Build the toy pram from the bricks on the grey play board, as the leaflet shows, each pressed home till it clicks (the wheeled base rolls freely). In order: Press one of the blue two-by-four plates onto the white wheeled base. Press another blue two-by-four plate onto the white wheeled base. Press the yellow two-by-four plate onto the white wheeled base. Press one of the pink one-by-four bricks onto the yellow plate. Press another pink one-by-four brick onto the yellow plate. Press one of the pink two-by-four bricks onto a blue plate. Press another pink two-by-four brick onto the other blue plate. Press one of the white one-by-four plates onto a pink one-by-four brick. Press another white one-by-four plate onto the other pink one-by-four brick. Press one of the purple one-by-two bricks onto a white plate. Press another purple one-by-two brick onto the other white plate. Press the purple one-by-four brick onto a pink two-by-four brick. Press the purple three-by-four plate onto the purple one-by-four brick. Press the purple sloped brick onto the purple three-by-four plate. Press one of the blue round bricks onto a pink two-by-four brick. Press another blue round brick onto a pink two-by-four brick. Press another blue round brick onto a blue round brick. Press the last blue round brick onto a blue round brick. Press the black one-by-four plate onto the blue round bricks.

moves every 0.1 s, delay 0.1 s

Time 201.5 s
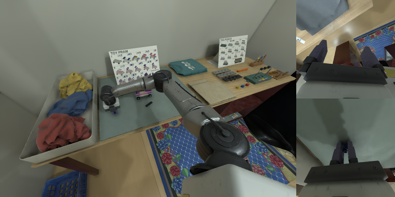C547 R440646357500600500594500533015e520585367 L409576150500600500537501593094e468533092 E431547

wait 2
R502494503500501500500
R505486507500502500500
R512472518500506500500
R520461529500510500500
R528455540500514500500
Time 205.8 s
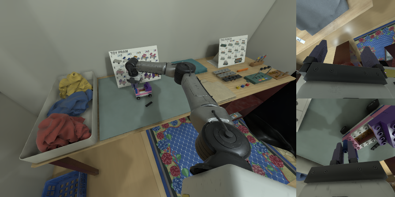C547 R473626404500600500597500478015e548576372 L409576150500600500537501593094e468533092 E431547

R499500500500500500506
hold
hold
hold
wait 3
R500493500
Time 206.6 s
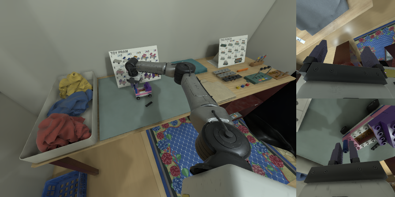C547 R473627404500600500597500478021e548576372 L409576150500600500537501593094e468532092 E431547

R500487500
R501483500
R502485498500501500507
R508491492500505500500
R515497484500510499500
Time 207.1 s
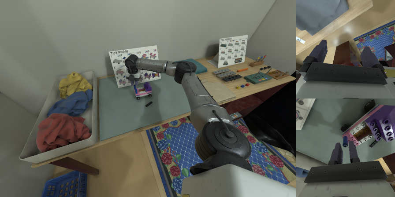C547 R473620403499600500597501476021e550575372 L409576150500600500537501593094e468533092 E431547

R528501473500517499500
R537504463500523500500
R543512458499526500500
R543521457499527500500
R537530463499523500500
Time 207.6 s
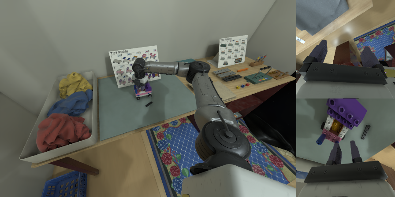C547 R490623386500600501582500443028e572574369 L410576150500600500537500593094e468533092 E431547

R528536471499518500500
R516538483499511500500
R507534493
R502524499
R501514500
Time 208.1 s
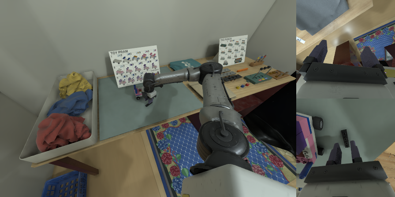C547 R500640376500600500568500426028e579574367 L409576150500600500537501593094e468532093 E431547

R500506500
hold
hold
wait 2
R500503500
R500506500
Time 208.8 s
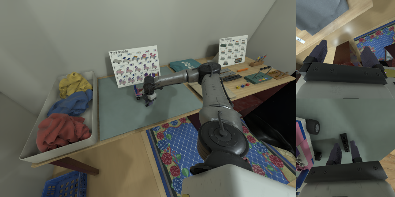C547 R500643376500600500568500426028e578574367 L409576150500600500537501593094e468532092 E431547

R499509500
R499509500
R500507500
R500504500
hold
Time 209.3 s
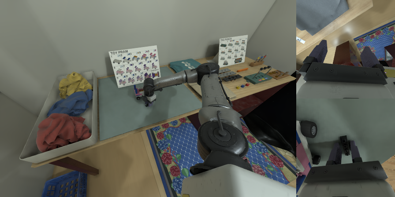C547 R500647376500600500568500426028e577575367 L409576150500600500537501593094e468532092 E431547

hold
R500500500500501500480
hold
R500500500500500500500
hold
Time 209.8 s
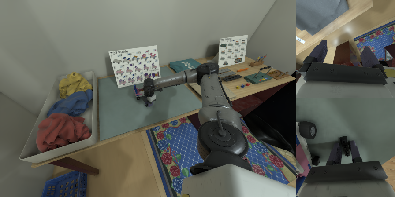C547 R500647376500600500567500426028e577575367 L409576150500600500537501593094e468532092 E431547

hold
hold
hold
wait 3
R500494500
R499486501500499500500
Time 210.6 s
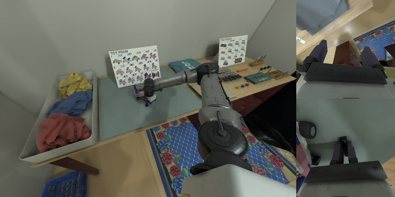C547 R500647376500600500567500426015e577575367 L409576150500600500537501593094e468533092 E431547

R495473505500493500500
R490462509500486500500
R481456517500476500500
R473456523501466500500
R467463528501459500500e467500510
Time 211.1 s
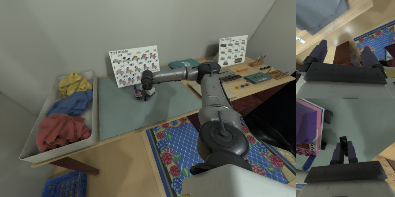C547 R494630381500600500584500446015e573574368 L410576150500600500537501593094e468533092 E431547

R465472529501457500500e462498508 Le500499500
R465484529501457500500e461498507
R469495527501461500500
R477502520501470500500
R485505513501480500500
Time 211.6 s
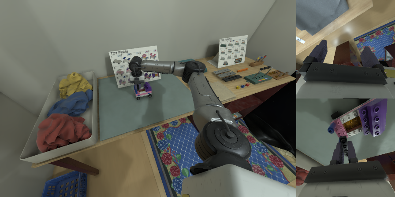C547 R477620395500600500599500517015e555574372 L409576150500600499537501593094e468532092 E431547

R492505507501490500500
R498505502
R500503500
hold
hold
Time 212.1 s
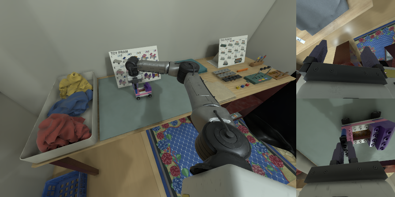C547 R474622398500600501596500529015e552575372 L409576150500600500537501593094e468533092 E431547

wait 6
R500501500
R500502500
R500503500500499500500
R500504500
R500504500
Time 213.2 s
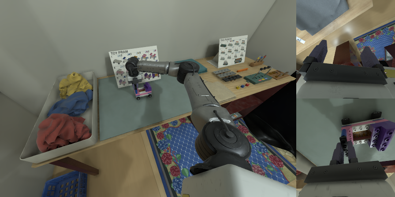C547 R474623398500600501595500530015e552575372 L409576150500600500537501593094e468533092 E431547

R500504500
R501505500
R501506500
hold
hold
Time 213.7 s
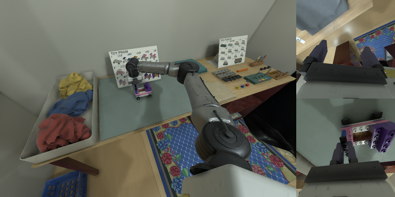C547 R474624398499600501595500530015e552575372 L409576150500600500537501593094e468533092 E431547

R500502500
R500501500
hold
R501500500
hold
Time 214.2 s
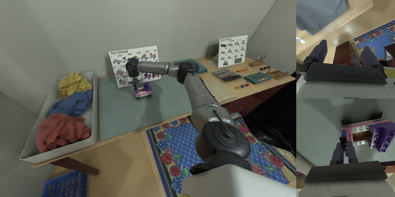C547 R474624398500600501595500530015e552575372 L409576150500600500537501593094e468533092 E431547

hold
hold
hold
R500500500500500500510
R500500500500500500506
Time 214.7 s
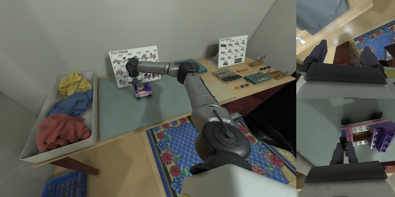C547 R475624398500600501595500530015e552575372 L409576150500600500537501593094e468533092 E431547

hold
hold
hold
hold
hold
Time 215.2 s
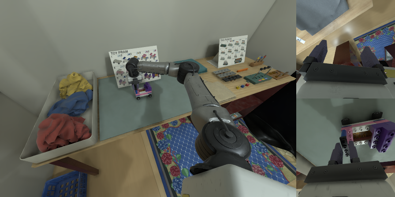C547 R475624398500600501595500530021e552575372 L409576150500600500537501593094e468533092 E431547

hold
R500495500
R500487500
R500476500
R500469499500500500540
R502464496500500500540
R505463491500500500540
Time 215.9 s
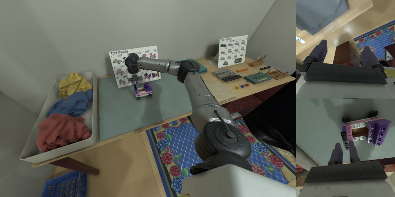C547 R475613397499600501595500530021e553573372 L409576150500600500537501593094e468533092 E431547

R511464484500500500540
R514467478500500500540
R515474475500500500538
R515481476
R512488481
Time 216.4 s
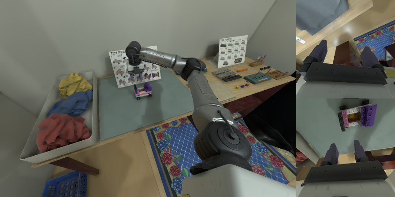C547 R481596387499600502595501530055e560570371 L409576150500600500537500593094e468533092 E431547

R508494487
R504498493
hold
hold
hold
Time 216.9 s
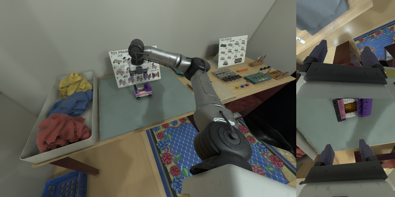C547 R484594383499600501595501530070e562570371 L409576150500600500537501593094e468533092 E431547

hold
hold
hold
hold
hold
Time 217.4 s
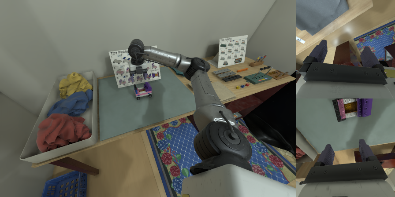C547 R484594383499600501595501530070e562570371 L409576150500600500537501593094e468533092 E431547

hold
hold
hold
hold
hold
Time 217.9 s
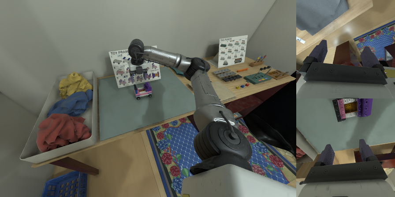C547 R484594383499600501595501530070e562570371 L409576150500600500537501593094e468533092 E431547

done
